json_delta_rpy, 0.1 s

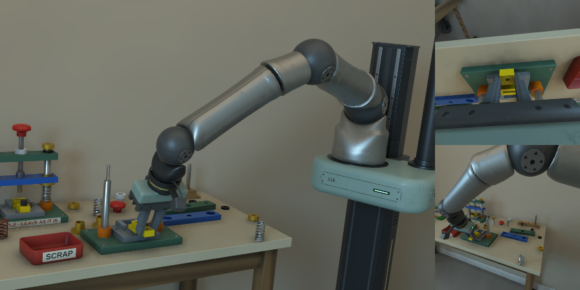R 655 -204 854, -15 -39 -91, 94 -35 0, 23. Base. Camera 1639 654 1304, -80 -56 -19, -59 80 9

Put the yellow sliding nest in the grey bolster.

{"arm": {"position": {"x": -1.1, "y": -2.6, "z": -4.3}, "grip": 0.00}}
